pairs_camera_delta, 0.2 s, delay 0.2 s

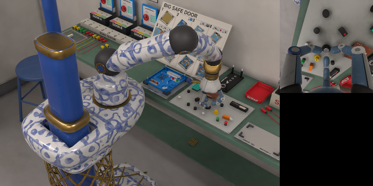R 304 50 1630, 3 79 61, 68 -46 57, 26, tips 0 -21 133, 18 11 133, -18 11 133. Base. Camera 1061, -2 -79 -61

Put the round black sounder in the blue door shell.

position x=+0 y=+8 z=+6 grip=-16 thumb thumb_x=+0 thumb_y=+7 thumb_z=+0 index index_x=-7 index_y=-4 index_z=+0 middle middle_x=+8 middle_y=-4 middle_z=-1
